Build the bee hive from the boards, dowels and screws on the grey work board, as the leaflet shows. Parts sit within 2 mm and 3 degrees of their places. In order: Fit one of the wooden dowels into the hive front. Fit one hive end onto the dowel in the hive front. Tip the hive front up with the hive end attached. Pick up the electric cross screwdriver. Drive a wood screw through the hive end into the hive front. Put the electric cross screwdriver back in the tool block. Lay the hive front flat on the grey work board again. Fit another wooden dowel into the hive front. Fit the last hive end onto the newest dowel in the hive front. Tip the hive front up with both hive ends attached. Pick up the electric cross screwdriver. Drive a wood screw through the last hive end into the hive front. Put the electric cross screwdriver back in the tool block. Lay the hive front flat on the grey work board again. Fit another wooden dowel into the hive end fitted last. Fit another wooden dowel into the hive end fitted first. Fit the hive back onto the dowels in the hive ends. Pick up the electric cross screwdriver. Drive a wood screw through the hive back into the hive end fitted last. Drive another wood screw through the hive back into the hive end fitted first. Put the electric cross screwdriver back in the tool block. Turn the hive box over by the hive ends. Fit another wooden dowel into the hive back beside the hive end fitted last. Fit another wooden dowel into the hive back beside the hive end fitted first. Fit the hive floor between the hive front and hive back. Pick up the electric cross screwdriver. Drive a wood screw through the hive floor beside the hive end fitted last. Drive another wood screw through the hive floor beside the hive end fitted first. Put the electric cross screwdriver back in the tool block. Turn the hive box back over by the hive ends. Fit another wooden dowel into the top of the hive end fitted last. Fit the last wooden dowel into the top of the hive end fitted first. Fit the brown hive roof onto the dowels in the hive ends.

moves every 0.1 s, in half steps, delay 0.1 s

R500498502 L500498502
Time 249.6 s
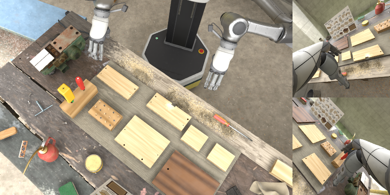C566 R455745417500600500467500405104t509490633i525612635m507613635r489613631e416724509 L572749385500600500533500594104t509510633i525388635m506387635r489387631e664727426

R500494502 L500494502
R500484502e501488496 L500484502e498488498
R503472504e501474496 L502472502e498474498
R503458504e502462498 L503460504e496464499
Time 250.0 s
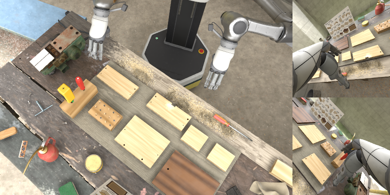C566 R455743417500600500467500406104t509490633i525612635m507613635r489613631e416723509 L571746385500600500533500594104t509510633i525388635m506387635r489387631e664726426

R501450504e501456496 L501450504e496458497
R500444502e503454494 L500444502e494454497
R500452502e503462494 L500452502e496460497
R500466502e501470496 L502466502e498470498
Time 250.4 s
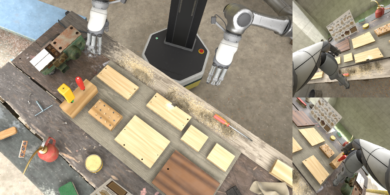C566 R455732417500600500467500406104t509490633i525612635m507613635r489613631e416711509 L572735385500600500533500594104t509510633i525388635m506387635r489387631e663714426

R502464502e501466496 L502462502e498466498
R502454502e501458496 L500454502e496458499
R500452502e501456496 L501454504e496458499
R500454502e501458496 L501454504e498458498
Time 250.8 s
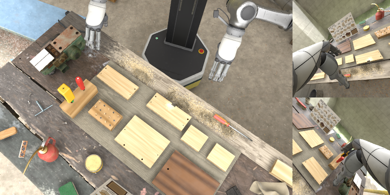C566 R455724417500600500467500406104t509490633i525612635m507613635r489613631e416705509 L572727385500600500533500594104t509510633i525388635m506387635r489387631e664707426

R500456502e501460496 L500456502e498460498
R502460502e501464496 L502460502e498464498
R502458502e501462496 L502458502e498462498
R503456504e500458498 L500456502e497458496
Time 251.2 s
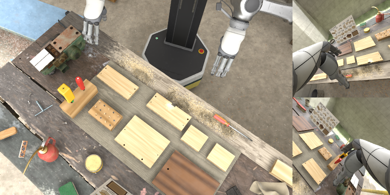C566 R455714417500600500467500405104t509490633i525612635m507613635r489613631e416693509 L572717385500600500533500594104t509510633i525388635m506387635r489387631e664696426

R501464504e500462498 L501464504e498464498
R501478504e502478498 L501478504e496478501
hold
hold
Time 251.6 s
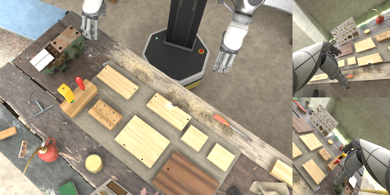C566 R455709417500600500467500405104t509490633i525612635m507613635r489613631e416687509 L572712386500600500533500594104t509510633i525388635m506387635r489387631e664690426

R500496500
hold
hold
B501501499
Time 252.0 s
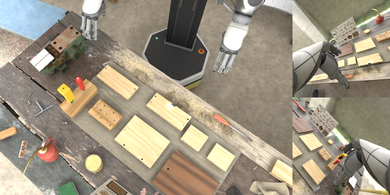C566 R455709417500600500467500405104t509490633i525612635m507613635r489613631e416687509 L572712385500600500533500594104t509510633i525388635m506387635r489387631e664690426

B504506496
B508515491
B514525485
L509502495 B519533479
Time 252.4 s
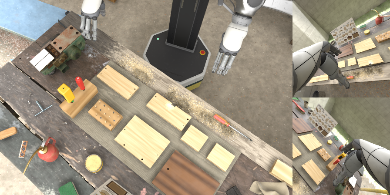C566 R455709416500600500465500406104t509490633i525612635m507613635r489613631e420687507 L571712381501600500535500594104t509510633i525388635m506387635r489387631e665690418

B524541475
B528547471
B531551467
B533555465
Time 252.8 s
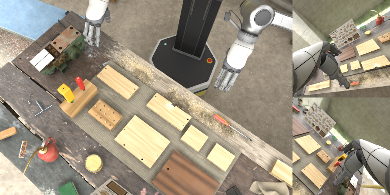C566 R459709407500600500457500410104t509490633i525612635m507613635r489613631e431687503 L572712362500600500543500590104t509510633i525388635m506387635r489387631e668690392

B534557464
B534557465
B533555466
B531552467
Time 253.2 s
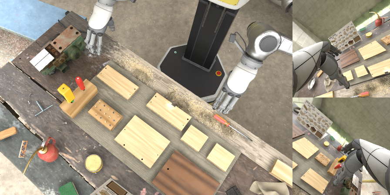C566 R463709397500600500447500415104t509490633i525612635m507613635r489613631e445687495 L570712340500600500553500585104t509510633i525388635m506387635r489387631e668690360

B528547470
B524542474
B520534478
B515526484
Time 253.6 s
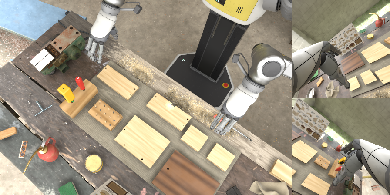C566 R464709390500600500441500419104t509490633i525612635m507613635r489613631e453687490 L567712325500600500559500581104t509510633i525388635m506387635r489387631e667690340

B509517490
B504507495
hold
hold
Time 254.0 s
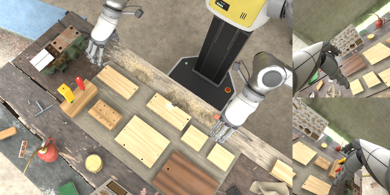C566 R465709388500600500439500421104t509490633i525612635m507613635r489613631e457687488 L565712321500600500561500579104t509510633i525388635m506387635r489387631e665690330

hold
hold
hold
hold
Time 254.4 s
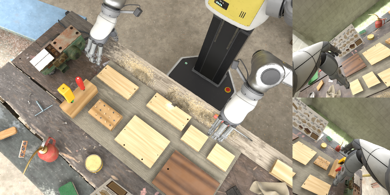C566 R464709388500600500439500421104t509490633i525612635m507613635r489613631e457687487 L565712321500600500561500579104t509510633i525388635m506387635r489387631e665690330

hold
hold
hold
hold
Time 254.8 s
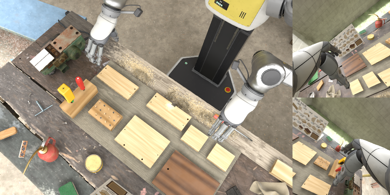C566 R464709388500600500439500421104t509490633i525612635m507613635r489613631e457687487 L565712321500600500561500579104t509510633i525388635m506387635r489387631e665690330

Rr500499500
Rr499481501
Rr499449488
Ri501500500r500434456
Rr501452446
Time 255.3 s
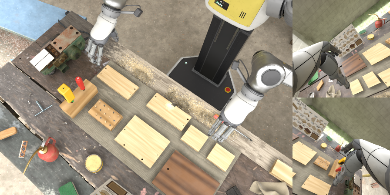C566 R464709388500600500439500421104t509490633i525612635m507613635r488590631e457687487 L565712321500600500561500579104t509510633i525388635m506387635r489387631e665690330

Rr502481458
hold
Rr501499493
Rr500501495
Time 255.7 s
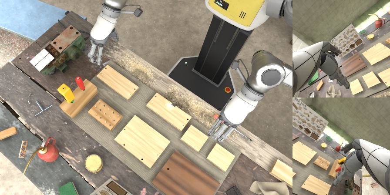C566 R464709388500600500439500421104t509490633i526612635m507613635r489542576e457687487 L565712321500600500561500579104t509510633i525388635m506387635r489387631e665690330

Lt501489503i500494498m500497500
Lt506461505i501481491m500485498r499493498
Lt513425495i503466479m499471492r497481493
Lt519403470i503466476m498460483r494465481
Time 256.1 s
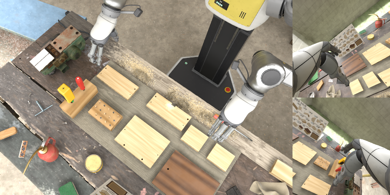C566 R464709388500600500439500421104t509490633i526612635m507613635r489543572e457687487 L565712321500600500561500579094t512487638i525376630m507378635r488383630e665690330

Lt516422463i503474477m498464479r494468480
Li502489488m499481487r496483488
Li501496495m500493493r498494494
Lt501498497i497509509m500505504r499499499
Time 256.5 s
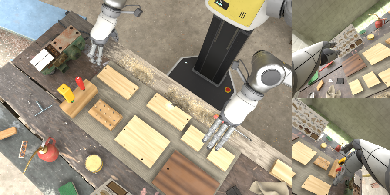C566 R464709388500600500439500421104t509490633i526612635m507613635r489543572e457687487 L565712321500600500561500579039t530398604i529347607m505339615r482349611e665690330

Lt498511501i490536525m499536519r500519512
Lt496529498i489570529m500591509r503569518
Lt493548488i493580517m502603471r507602484
Lt495542484i499565502m503571450r507583449
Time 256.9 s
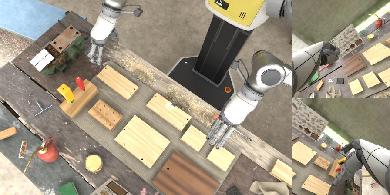C566 R464709388500600500439500421104t509490633i526612635m507613635r489543572e457687487 L565712321500600500561500579010t528407604i519382633m504380634r482374625e665690330

Li502537496m502526460r505540450
Lt499509492m501505486
Lt500504497i501505499m500502493r500501493
Lt500503498i501505499r500500494
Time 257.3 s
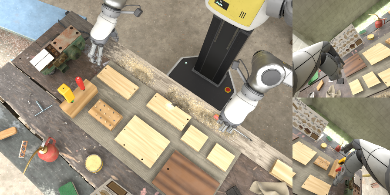C566 R464709388500600500439500421104t509490633i526612635m507613635r489543572e457687487 L565712321500600500561500579000t523450589i518446635m507452585r490458577e665690330

R504500499500500498500 Lr500499495
R509504495497502492500 Li500501500
R519510487492506487500e501508492
R528514480489508477500e499512492
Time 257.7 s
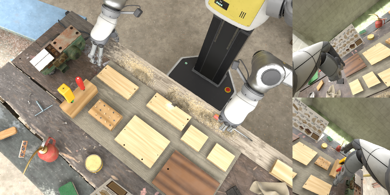C566 R465709387503600499439501421104t509490633i526612635m507613635r489543572e457688487 L565712321500600500561500579000t523452587i519449634m507453580r489457571e665690330

R535516475486510468500e499518492
R544520468482516458500e501520492
R551524461481522448500e502532486
R555518457482526440500e502532486
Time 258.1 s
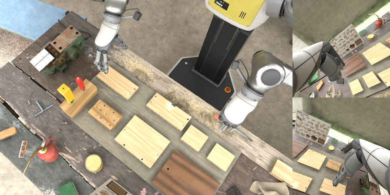C566 R475714380529595486432510428104t509490633i526612635m507613635r489543572e457692485 L565712321500600500561500579000t523452587i519449634m507453580r490457571e665690330

R557516454481530430500e503540492
R558510450481536420500e504540487
R554504447486542411500e505544489
R545498444489548401500e506546487
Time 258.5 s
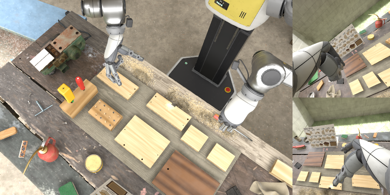C566 R487716369563570467429536440104t509490633i526612635m506613635r489543572e457698484 L565712321500600500561500579000t523452587i519449634m507453580r490457571e665690330

R533492443494554392500e507548493
R519488445499556385500e509548491
R505488445504558380500e510546487
R491492445510558376500e510542487
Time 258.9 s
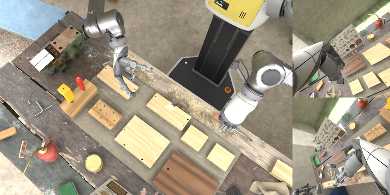C566 R495711353573501432465586464104t509490633i526612635m506613635r489543572e459709481 L565712321500600500561500579000t523452587i519449634m507453580r490457571e665690330

R479500448513558371500e510538487
R467514452519558366500e512538484
R460528459521558364500e512534482
R457542463522558364500e510526483
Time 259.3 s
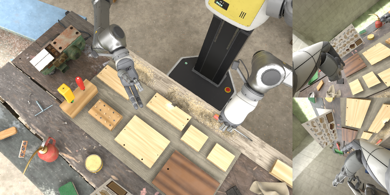C566 R487711341516465408543586475104t509490633i526612635m506613635r489543572e461715478 L565712321500600500561500579000t523452587i519449634m507453580r490457571e665690330

R456558471524556364500
R455572480524558364500
R458588489525562368500
R464600499526566372500
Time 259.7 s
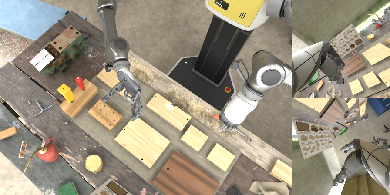C566 R474726334453501412587519454104t509490633i526612635m506613635r489543572e463719475 L565712321500600500561500579000t523452587i519449634m507453580r490457571e665690330

R469608510526568378500e507502477
R479614523525570386500e505496477
R484616534527572398500e505496477
R490612544526572410500e506500481
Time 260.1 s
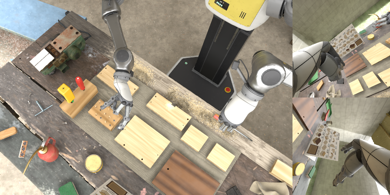C566 R467753338446565446544467416104t509490633i526612635m506613635r489543572e464719471 L565712321500600500561500579000t523452587i519449634m507453580r490457571e665690330

R492602549524570422500e506500481
R497592551522568435500e506500483
R499580551521562445500e506500483
R500566548518556455500e504500487
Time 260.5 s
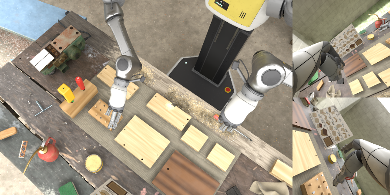C566 R467776350474595481479476405104t509490633i526612635m506613635r489543572e465720469 L565712321500600500561500579000t523452587i519449634m507453580r490457571e665690330

R502556546516548466500e504502487
R503544540515540474500e504500487
R504532532512530480500e503498490
R503520522508520487500e503500490
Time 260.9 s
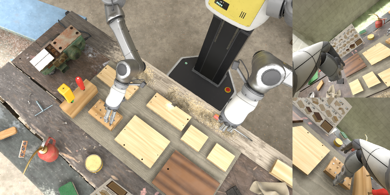C566 R468788359496600497445495417104t509490633i526612635m506613635r489543572e465720468 L565712321500600500561500579000t523452587i519449634m507453580r490457571e665690330

R502510514505512493500e503500492
hold
hold
hold
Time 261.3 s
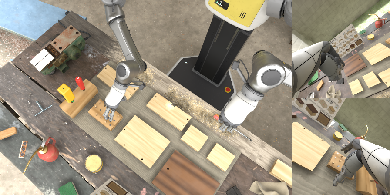C566 R468791361500600500438500421104t509490633i526612635m506613635r489543572e465719468 L565712321500600500561500579000t523452587i519449634m507453580r490457571e665690330

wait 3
R503496504
hold
R500498502
hold
R500502502t501504501i500498501m500498500 L503506504
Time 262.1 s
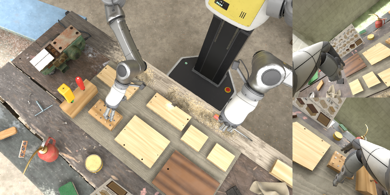C566 R468790361500600500439500421104t509490633i526612635m506613635r489543572e465719467 L565712321500600500561500579000t523452587i519449634m507453580r490457571e665690330

R500520502t501507501i500494501m500495500 L515540506499504504500
R500538502t502510500i500491500m500492500 L527576507495508509500
R502534502t502510500i500492499m500490500 L535594507493508511500
R502518502t502510500i500495498m500489500 L535598507495508511500
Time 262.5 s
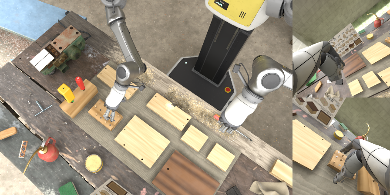C566 R468795361500600500439501421093t510497634i526605637m506608635r489543572e466722467 L568721321497600499563503577000t523452587i519449634m507453580r490457571e672695332

Rt502510500i500495499m500489500 L534598510495510509500
R501502504t502511500i500493500m500489500 L534596510493510509500
Rt502511500i500490500m500489500 L532596510493508511500
Rt502510500i500489500m500489500 L531596508495508511500
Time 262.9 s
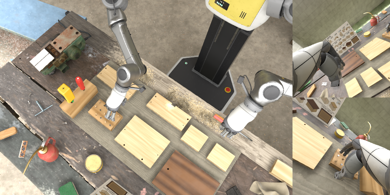C566 R468798361500600500439500421066t512512634i526595635m506592635r489543572e467724467 L576745323489599494568512572000t523452587i519449634m507453580r490457571e689711341

Rt502510500i500489500m500489500 L533598508495510511500e550550542
Rt501509500i500489500m500489500 L533598508495510511500e550552546
Rt501508500i500489500m500489500 L533598508495508511500e545556549
Rt501508500i500489500m500489500 L533596508493508511500e539558551
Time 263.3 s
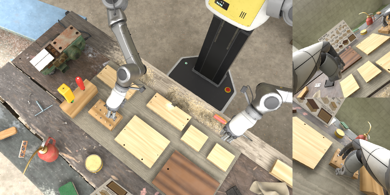C566 R468798361500600500439500421040t514523634i526581635m506579635r489543572e467724467 L582766324481598492572520566000t523452587i519449634m507453580r490457571e701722351

Rt501509500i500489500m500489500 L532596510493508511500
Rt501509500i500489500m500495500 L532598510495508511500
Rt500502500i500495500m500496500 L531598508495510511500
Rt500502500i500496500 L531592506493508509500
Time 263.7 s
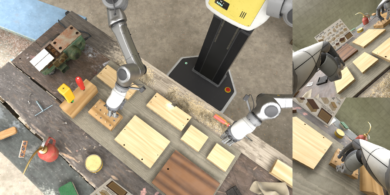C566 R468798361500600500439500421020t516532634i526569635m506568635r489543572e467724467 L588785325474596490574527562000t523452587i519449634m507453580r490457571e707732360

Ri500499500 L523568505495506507500
Rt501510498i499495499m500495498r500500498 L513540506
Rt500501500i500499500m501500500r500500499 L506516503498500502500
Rt500504499i500497499m500498499
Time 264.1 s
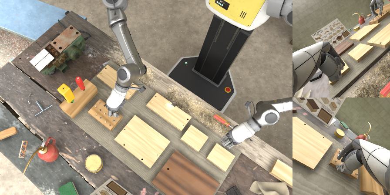C566 R468798361500600500439500421014t516535634i526565635m506565635r489543571e467724467 L593800326469594488576532557000t523452587i519449634m507453580r490457571e710742371

Rt499497501i500502501m500502501r500500501
hold
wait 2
L499496504
L499494504
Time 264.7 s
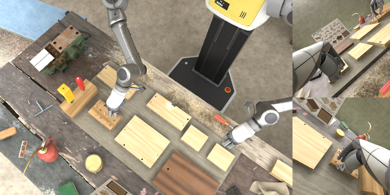C566 R468798361500600500439500421014t516536634i525566636m507565635r489543571e467724467 L593801326468594488575533557000t523452587i519449634m507453580r490457571e710743372

hold
hold
hold
R499506490
R497514480
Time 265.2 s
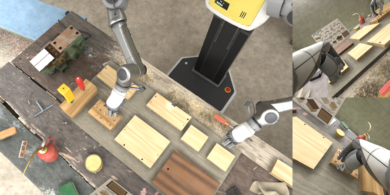C566 R468798361500600500439500421014t516536634i525566636m507565635r489543571e467724467 L593800326468594488575533557000t523452587i519449634m507453580r490457571e710743372

R498518484
R499520496
R501518504498502502500
R499514504
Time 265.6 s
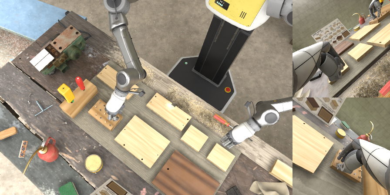C566 R468802358500600500438500421014t516536634i525566636m507565635r489543571e470728464 L593801326468594488575533557000t523452587i519449634m507453580r490457571e710743372

R498508502
R500502502
hold
hold
Rt500502500i501497499m500498500
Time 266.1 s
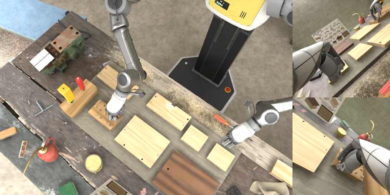C566 R468804358499600500438499422014t516536634i525566636m507565635r489543571e470729464 L593801326468594488575533557000t523452587i519449634m507453580r490457571e710743372

Rt501505500i501494500m500495500
Ri500494500
Rt501504500i500495500m500495500
Rt501504500i500494499m500495500
Rm500495500
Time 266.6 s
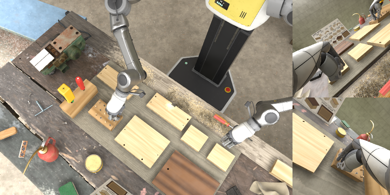C566 R468804358499600500438499422002t517541634i526559636m507560636r489543571e470729464 L593800326468594488575533557000t523452587i519449634m507453580r490457571e710743372

R500496502t500501500i499499500m500499500
R500484502t500501499i499500500m500500499r500500498e495486495
R502470502t500504499i499498500m500498499
R510466503500498500500r500500497
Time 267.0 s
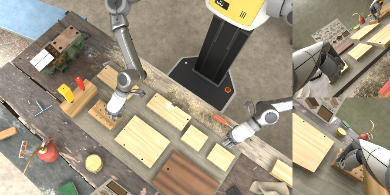C566 R468802358499600500438499422000t517541634i525557636m507558635r489543570e469726464 L593801326468594488575533557000t523452587i519449634m507453580r490457571e710743371

R529470502r500501498
R559480502500496500500
R587490501500494498500
R601498499502494498500e517514474
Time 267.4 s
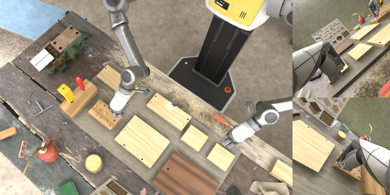C566 R475797358499600500439499421000t517542634i526556636m507557636r489544568e469725464 L593800326468594488575533557000t523452587i519449634m507453580r490457571e710743372

R603498499502494500500e520512467
R603498499500494500500e524518467
R601498499500494500500e526520466
R601498501500494500500e530520464
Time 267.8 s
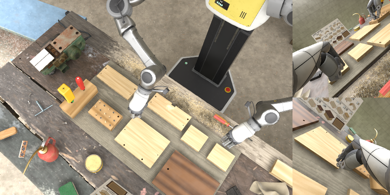C566 R499797357500600500443499418000t517542634i526556636m507557636r489544568e474730456 L593801326468594488575533557000t523452587i519449634m507453580r490457571e710743371

R601498501500494500500e531520462
R603498501502494498500e535520459
R603498501502494498500e539520459
R601496501500492500500e543520458
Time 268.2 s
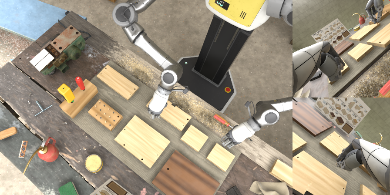C566 R522796357500600500447500415000t517542634i526556636m507557636r489544568e482735448 L593801326468594488575533557000t523452587i519449634m507453580r490457571e710743371

R601498501500494500500e545520456
R601498499500494498500e551520455
R597498499500494498500e553518457
R581510501500494500500e548518465
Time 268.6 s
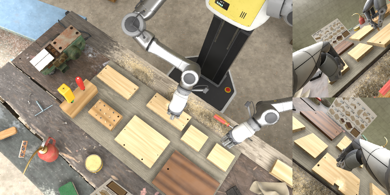C566 R544796356501600500451500413000t517542634i526556636m507557636r489544568e492739439 L593800326468594488575533557000t523452587i519449634m507453580r490457571e710743371

R561522502500496500500
R533522502
R508514503
R499506504
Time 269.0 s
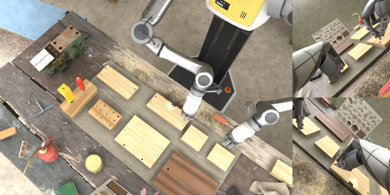C566 R555800356500600500453500412000t517542634i526556636m507557636r489544568e498742436 L593801326468594488575533557000t523452587i519449634m507453580r490457571e710743371

hold
R500500502
hold
hold
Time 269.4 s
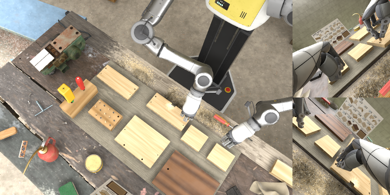C566 R555801356501600500453500412000t517542634i526556636m507557636r489544568e498743436 L593800326468594488575533557000t523452587i519449634m507453580r490457571e710743371

R500500500
R500502498
hold
hold
